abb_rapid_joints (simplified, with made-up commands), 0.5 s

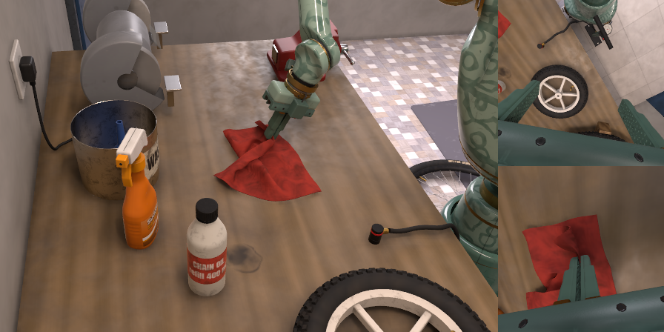R joints 24 104 -68 131 47 -57 25, 268 -502 21, 25 -29 -92, -76 54 -37, 2. L joints 137 8 -96 79 -92 121 -150, 412 -4 432, 0 0 -100, 0 100 0, 110. Torso joints 341. Camera 1119 -65 723, -66 -38 -64, -54 84 5
T_ROB_R: MoveAbsJ [23.8,104.1,-68.3,131.1,47.3,-56.9,25.2], v10, fine, tool0;
T_ROB_R: g_MoveTo 2.4;
T_ROB_L: MoveAbsJ [137.5,8.2,-95.8,79.2,-91.9,121.1,-149.9], v10, fine, tool0;
T_ROB_L: g_MoveTo 110.0;
Set_torso [340.6];

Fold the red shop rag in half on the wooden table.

T_ROB_R: MoveAbsJ [23.9,104.2,-68.2,131.1,47.5,-56.9,25.0], v10, fine, tool0;
T_ROB_R: g_MoveTo 16.4;
